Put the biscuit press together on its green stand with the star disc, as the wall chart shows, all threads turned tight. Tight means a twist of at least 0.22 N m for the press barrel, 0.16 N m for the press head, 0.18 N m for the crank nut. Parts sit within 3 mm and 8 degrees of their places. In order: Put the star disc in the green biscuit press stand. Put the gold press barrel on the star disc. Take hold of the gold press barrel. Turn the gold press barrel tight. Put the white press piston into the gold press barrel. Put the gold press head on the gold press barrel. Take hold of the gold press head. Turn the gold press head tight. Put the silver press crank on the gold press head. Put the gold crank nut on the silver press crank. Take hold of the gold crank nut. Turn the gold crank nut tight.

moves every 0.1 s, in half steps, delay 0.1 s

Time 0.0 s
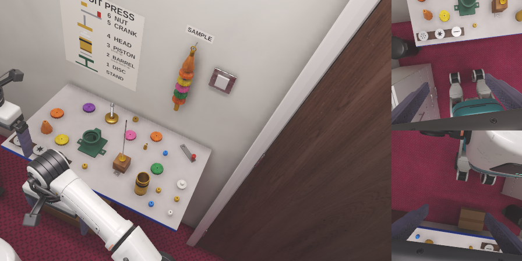C549 R463707328500600500406500533128e521655284 L415695374500600500594500466128e343645361

hold
R500496500 L500496500
R500484500e500482500 L500484500e500484500
R500466500e500466500 L500466500e500466500
R500454500e500456500 L500454500e500456500
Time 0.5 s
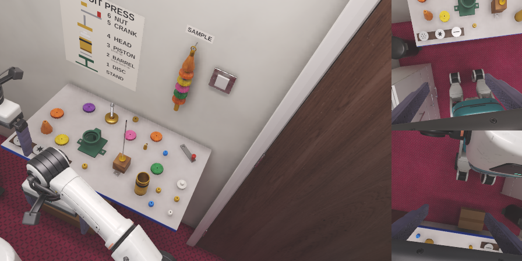C549 R463704328500600500406500533128e521654284 L415693374500600500594500466128e343643361

R500446500e498454501 L500446500e504456498
R500452500e498456501 L500452500e502458499
R500460500e500460500 L500460500e500460500
R500462500e500460500 L500462500e500460500
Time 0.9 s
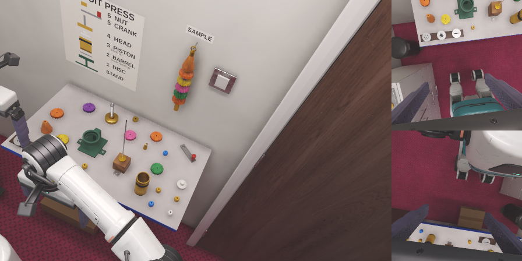C549 R463694328500600500406500533128e521644284 L415682374500600500594500466128e343634361

R500460500e500460500 L500460500e500460500
R500462500e500460500 L500462500e500460500
R500468500e503462501 L500468500e498462501
R500482500e503472501 L500482500e496470502
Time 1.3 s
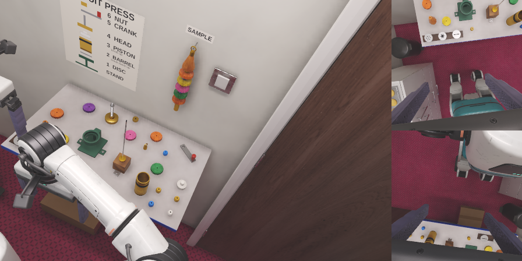C549 R463685328500600500406500533128e521635284 L415673374500600500594500466128e343625361

hold
hold
hold
hold
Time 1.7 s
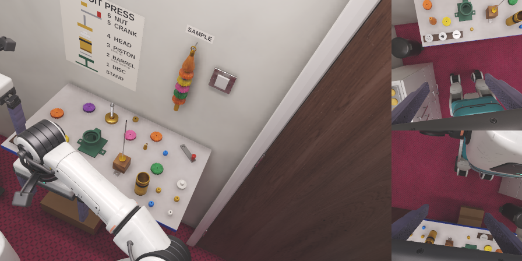C549 R463684328500600500406500533128e521632284 L415672374500600500594500467128e343621361

hold
B503500500
B512500500
B525500500
B539500500
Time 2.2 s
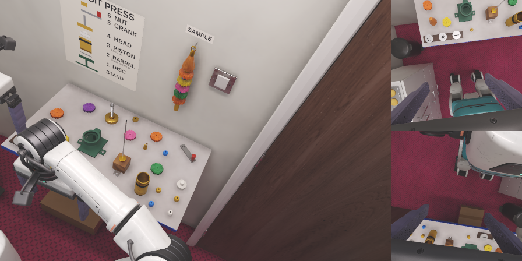C549 R463684328500600500406500533128e522632286 L415672374500600500594500466128e343621363

B549500500
B556500499
B560500499
B562500500
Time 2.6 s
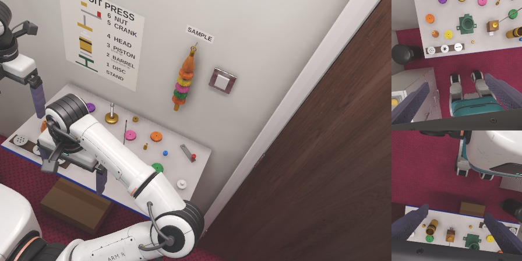C549 R470684349500600500406500533128e529632304 L423672395500600500594500466128e350621382

B560500500
B555500500
B547500499
B537500500
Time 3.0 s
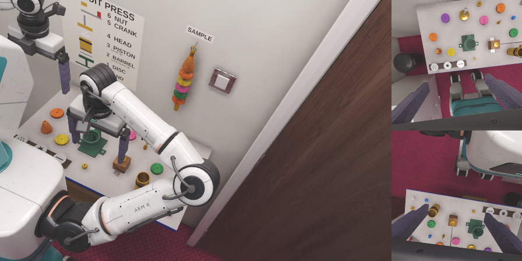C549 R479684374500600500406500534128e538632329 L432672420500600500594500466128e359621407

B525500500
B512500500
hold
hold
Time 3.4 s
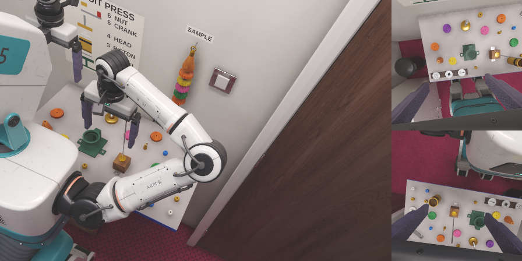C549 R483684385500600499406500534128e542632340 L436672431500600500594500466128e363621418

hold
hold
hold
hold
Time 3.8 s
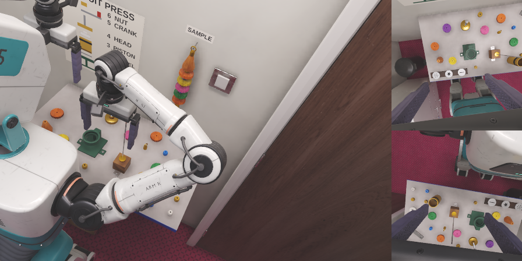C549 R483684384500600500406500534128e542632340 L436672430500600500594500466128e363621418

hold
E498502
E492512
E485522
E485523
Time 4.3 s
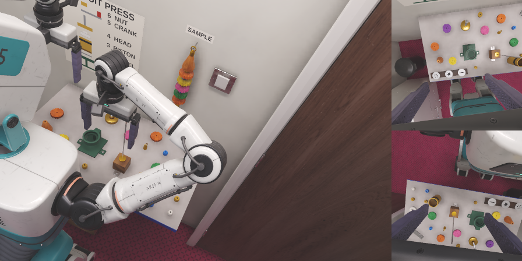C549 R483684384500600500406500534128e542632340 L436672431500600500594500466128e363621418

hold
hold
hold
hold
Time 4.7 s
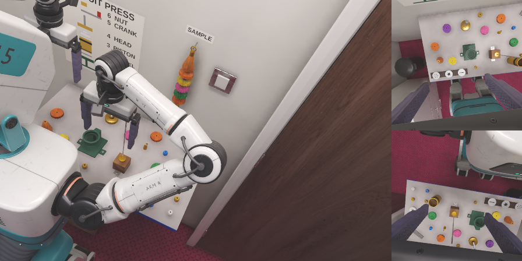C549 R483684384500600500406500534128e542632340 L436672431500600500594500466128e363621418

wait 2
R503504501500500500460 L499504498500500500460
R514522501500500500460 L492524495500500500460
R528546504500500500460 L486548492500500500460
R544570507500500500460 L479574489
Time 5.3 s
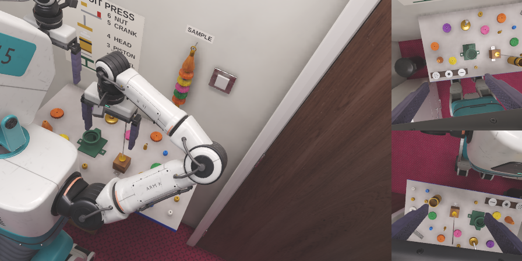C549 R484686385500600500406500534124e543633340 L435674430500600500594500466128e362622418

R553584508500500500471e540554481 L474592483498500501460e464518514
R558592507e538558475 L473598481498500501470e465518512
R560592506e537562476 L472598480500500500500e469522514
R560592506e534564475 L471600482e473524516
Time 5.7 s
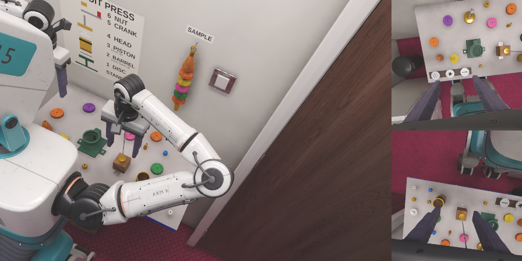C549 R495703386500600500406500534073e551644337 L430693427500600500594500466070e355626421

R558592507e529564474 L471600482e480524517
R556592508e524560474 L471600482e485524518
R555590507e518556475 L471600482e491524520
R541580506e512544481 L471600482e496524521
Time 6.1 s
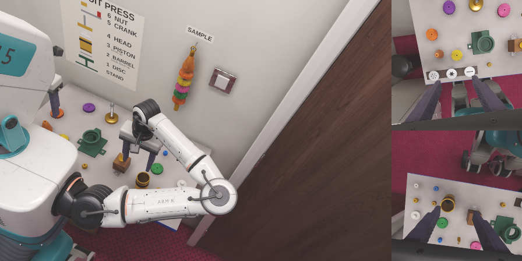C549 R508724388499600499406500534073e557659331 L423715423500600500594500466070e350631425

R525564503e507530489 L471600482e502524522
R513542502 L471598482e510524524
R504524500 L474596483e517526525
R500510500 L480582486e516532527
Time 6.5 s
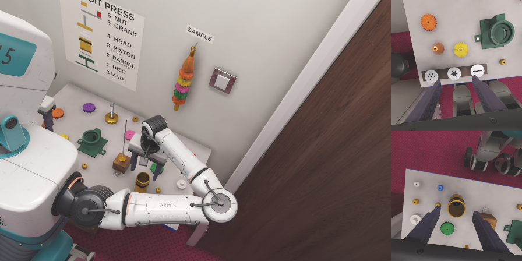C549 R514737388499600500406500534073e559666329 L418735419500600500594500466070e351636430

L488562491e510544532
L495540499e505536525
R500500500 L498524501
hold
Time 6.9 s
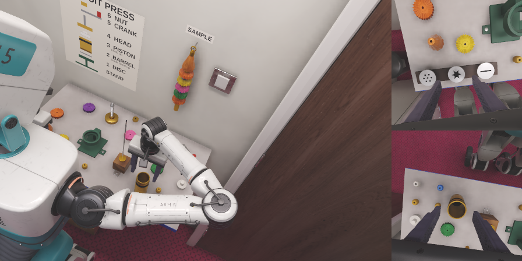C549 R514739388500600500406500534073e560666329 L414751417500600500594500466070e353644436

hold
hold
L500500500
L500504500
L501522502e504524514
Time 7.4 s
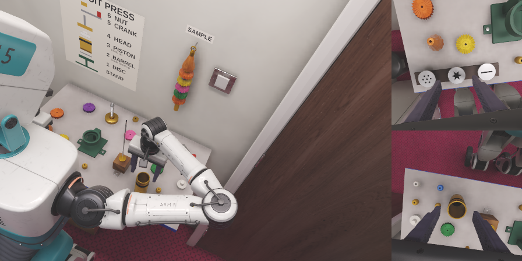C549 R514739388500600500406500534073e560666329 L414753417500600500594500466070e354645437

L502542503e504548526
L501550502e505560527
L501546502e502556522
L500534500e504538514
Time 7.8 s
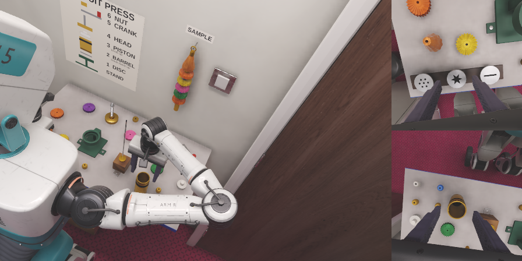C549 R514739388500600500406500534073e560666329 L414761417500600500594500466070e355654441

L500520500500500500469
L500508500
hold
hold
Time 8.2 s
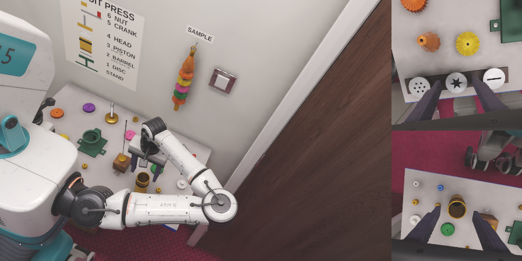C549 R514739388500600500406500534073e560666329 L414766417500600500594500466067e356659443

L500500500
L500500500500498500500
hold
hold
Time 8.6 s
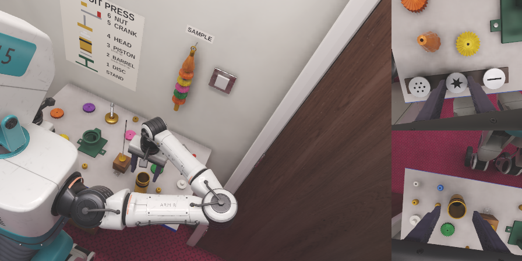C549 R514739388500600500406500534073e560666329 L414766417500600500594500467049e356659443

hold
L500474500
L505448501
L528432509
L556428516
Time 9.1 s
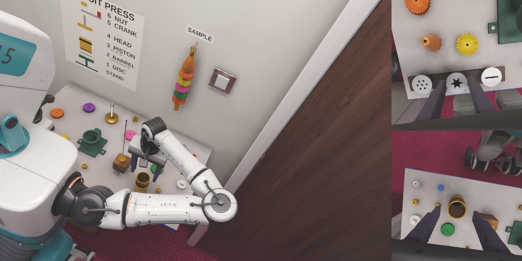C549 R514739388500600500406500534073e560666329 L415760417500600500594500467049e354656442

L579440523
L593456526e570478500
L598466528
L601470528
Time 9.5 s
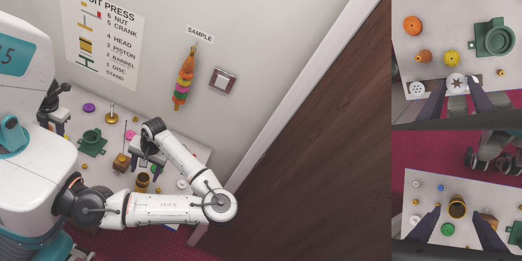C549 R514739388500600500406500534073e560666329 L430747422499600499594501467049e364650441

L602474530
L598480528
L579496523
L554510517e545510494
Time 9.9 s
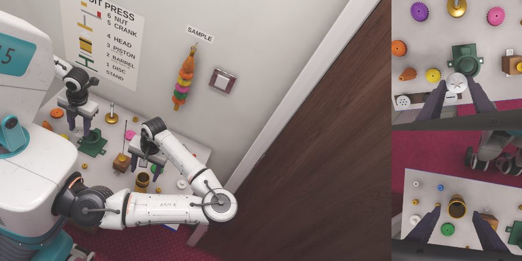C549 R514739388500600500406500534073e560666329 L452741428499600499594501467048e382651440

L527516510
L507516503
L498512501
hold
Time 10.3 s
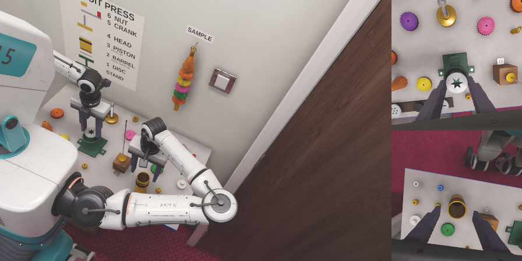C549 R514739388500600500406500534073e560666329 L460744430500600500594500467048e389653440

L500500500
hold
L500502500
L501514502
L501526502502500499500
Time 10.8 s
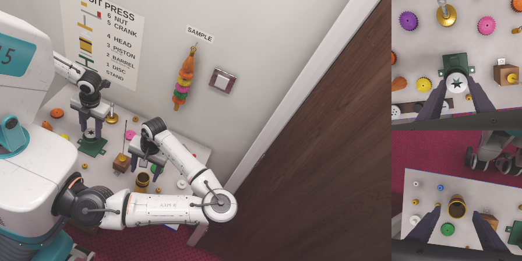C549 R514739388500600500406500534073e560666329 L459745431500600500594500467048e389654440

L500526500
L500518500500500500514
L500508500
hold
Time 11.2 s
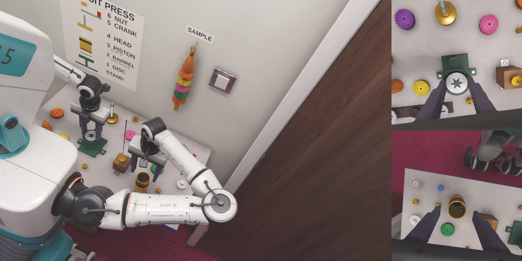C549 R514739388500600500406500534073e560666329 L460750431500600500594500467048e390656441

hold
hold
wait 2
L500476500
L494452506
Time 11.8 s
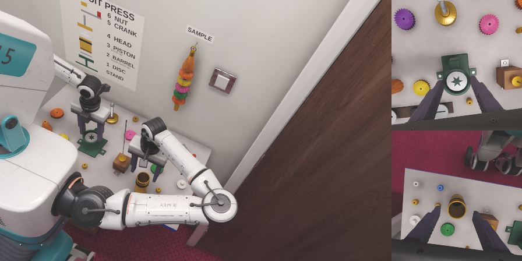C549 R514739388500600500406500534073e560666329 L460750431500600500594500467062e390656441

L470452527
L441464554e431482506
L426476567e421488508
R498504501 L424484571e420498506
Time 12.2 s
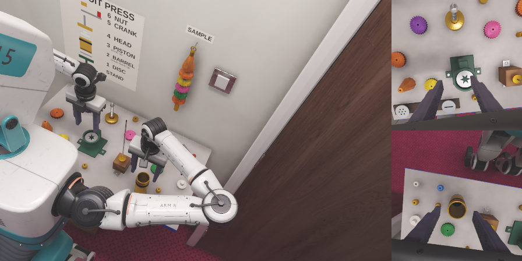C549 R515739388500600500406500534073e560666329 L453741437500600500594500467062e381652441

R500524500 L424488571e423506504
R500546500 L422490572e426508500
R500554500 L422490572e431508497
R500552500e506526506 L425490570e439508495
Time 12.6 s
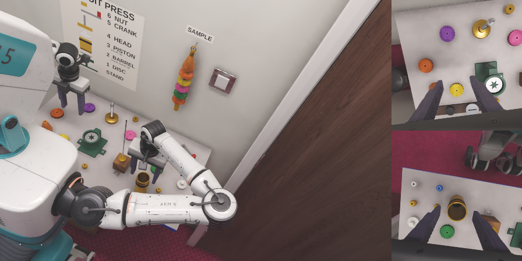C549 R514745389500600500406500534073e560667330 L436738452501600500594499467062e363653442

R500538500 L439492557e452508494
R500522500503500501466 L454494544e466506494
R500508500 L470496527
R500502500500500500500 L482498517
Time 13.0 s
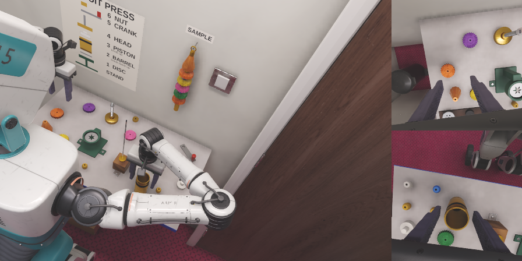C549 R514753389500600500406500534073e560672331 L422736465500600500594500467062e352655441

hold
R500500500 L498500501
hold
hold
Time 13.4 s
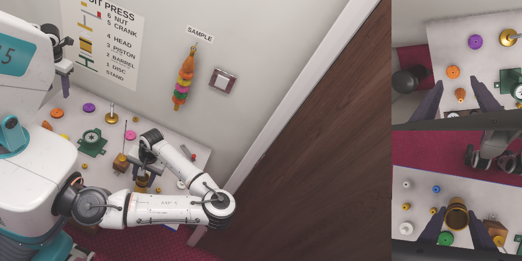C549 R514753389500600500406500534049e560672331 L420736467500600500594500467062e351655441

hold
hold
L500500500
hold
R499500498
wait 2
R499476498
R496450498500498500500
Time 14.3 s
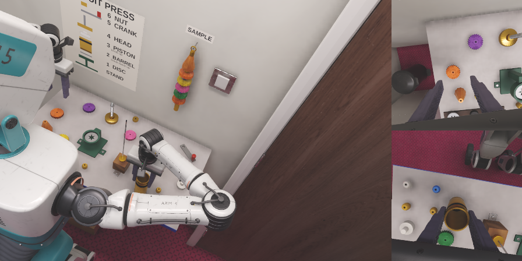C549 R514753389500600501406500534050e560672330 L420736467500600500594500467062e351655440

R484424500500492500500
R467412499500486500500
R441422498500478500500e488448538
R419442497500474500500e481438558
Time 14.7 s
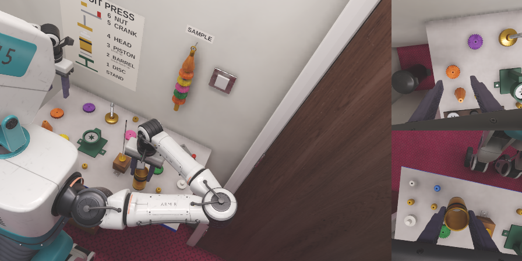C549 R511739388500600500404500528050e560667331 L420736467500600500594500467062e351655440

R405462496500472500500e472440577
R398478498500470500500e465442586
R398486500501470502500e452446591
R399486511501470502500e442450595
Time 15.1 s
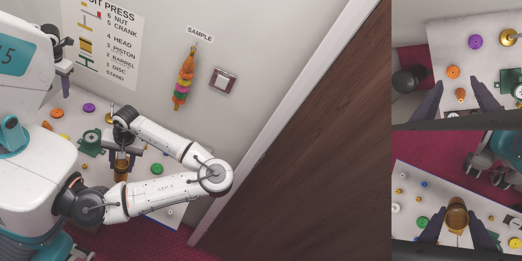C549 R491730387501600500400501507050e554654347 L420736467500600500594500467062e351655441

R405484531499472503500e434458596
R413484554499472503500e432472592
R433486575501470502500e440490580
R453486589501470502500e450502565
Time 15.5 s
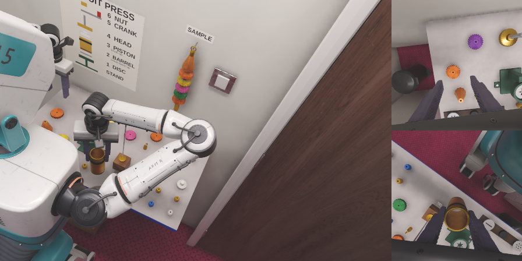C549 R471727393500600499401500485050e540645368 L420736467500600500594500467062e351655440

R468486598501472502500e458512555
R475486603503472501500e460516550
R480490603503470501500e459516548
R482496599503470501500e459518545
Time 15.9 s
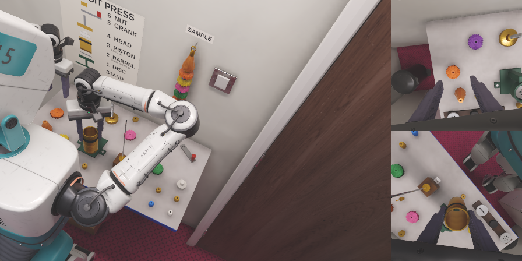C549 R463725413500600499407500464050e529647381 L420736467500600500594500467062e351655440

R487508575503472501500
R492518549503474501500
R497518525502480499500
R500514507502488499500
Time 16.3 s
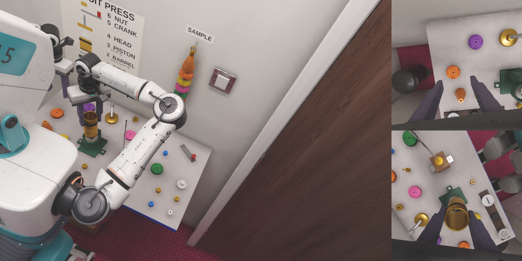C549 R459726429500600499415499447050e523651389 L420736467500600500594500467062e351655441

R501508502
R502502499500498500500
hold
R500496500
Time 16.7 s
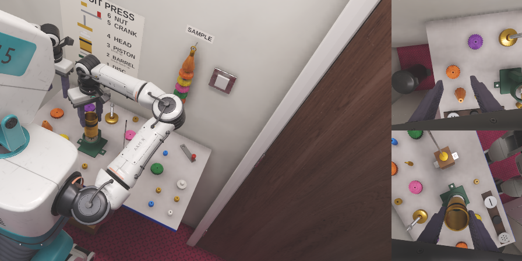C549 R459729431500600500420500440050e522653390 L420736467500600500594500467062e351655441

hold
hold
R499510498
R499520498
R499520498
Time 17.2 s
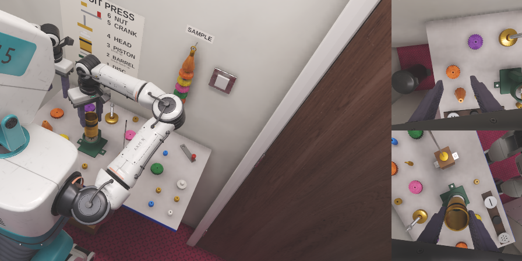C549 R459730431500600500420500440050e522653390 L420736467500600500594500467062e351655441

R500514500
R499510498
R500508500500508500500
R500502500500546500500e496490498
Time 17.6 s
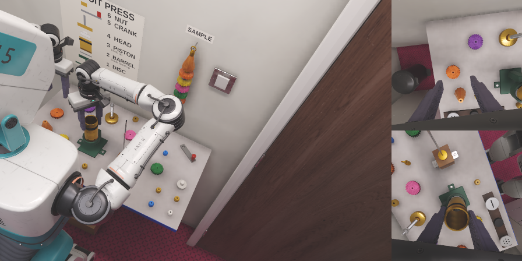C549 R459734430500600500420500440050e522655391 L420736467500600500594500467062e351655441

R500500500500586500500
R500500500500602500500e491476493
R500500500500606500500
R500500500500608500500
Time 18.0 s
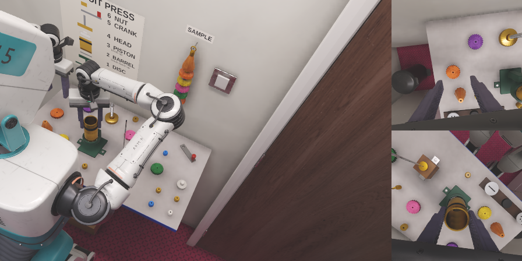C549 R459734430500600500401500489050e521652390 L420736467500600500594500467062e351655441

R500500500500608500500e487474494
R500500500500606500500
R500500500500606500500e483472491
R500500500502608499500
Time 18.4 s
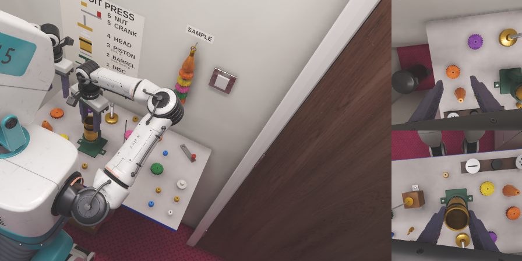C549 R459734430500600500423500564050e519647389 L420736467500600500594500467062e351655441

R500500500502608499500
R500500500502606499500e479470492
R500500500502606499500
R500500500502606499500e473468490
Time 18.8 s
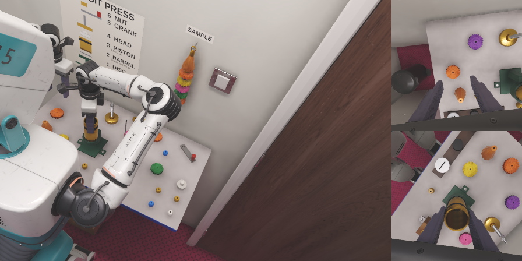C549 R459735430500600500494500600050e515641387 L420736467500600500594500467062e351655440

R500500500500608500500
R500500500500608500500e465468488
R500500500500606500500
R500500500500606500500
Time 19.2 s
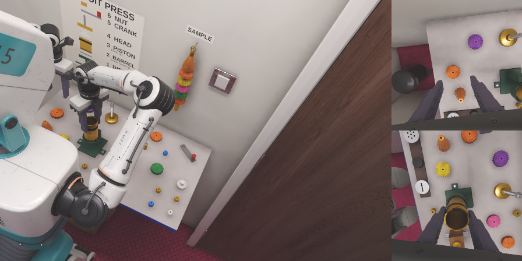C549 R459735430500600500568500573050e509634385 L420736467500600500594500467062e351655440

R500500500500606500500
R500500500500608500500e458470488
R500500500500608500500e467480492
R500500500500606500500e486494497
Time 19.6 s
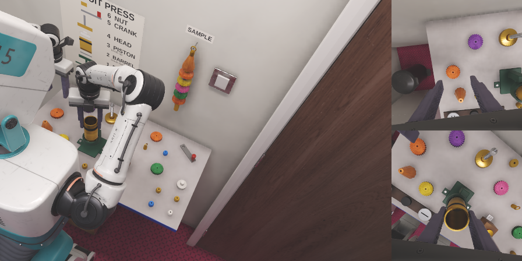C549 R459735430500600500600500501050e501628382 L420736467500600500594500467062e351655440

R500500500500606500500e490498499
R500500500500606500500e496498500
R500500500500608500500e498500501
R500500500500608500500e498500501
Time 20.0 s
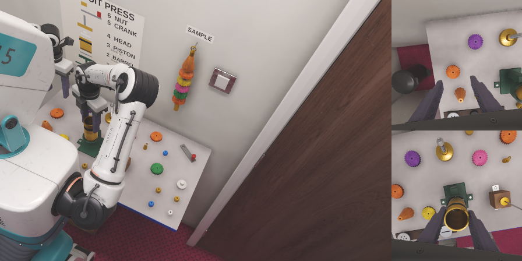C549 R459735430500600500570500428050e499626381 L420736467500600500594500467062e351655440

R500500500500606500500e501500502
R500500500500606500500
R500502500500600500510
R500502500500564500509
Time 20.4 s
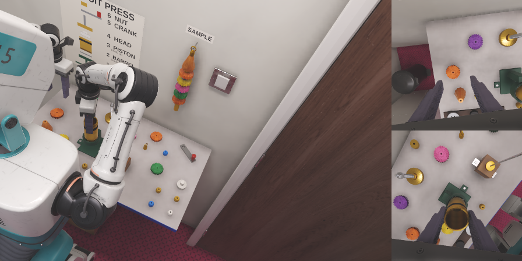C549 R459735430500600500496500400050e497625381 L420736467500600500594500467062e351655441

hold
hold
R500502500500500500500
hold
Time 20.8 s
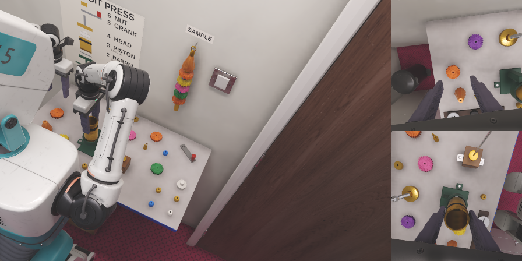C549 R459735430500600500468500405059e493624380 L420736467500600500594500467062e351655441

hold
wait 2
R500500500500456500500
R500500500500412500500
R502500499500398500500
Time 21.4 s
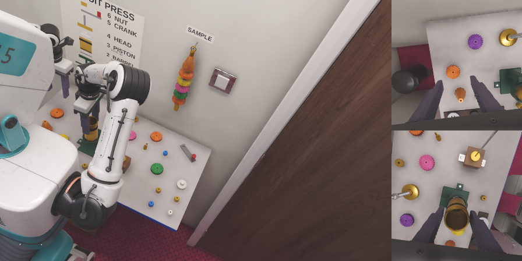C549 R459735430500600500481500402059e495624380 L420736467500600500594500467062e351655441

R502500499500398500500
R500500500500398500500
R500500500500398500500
R500500500500398500500
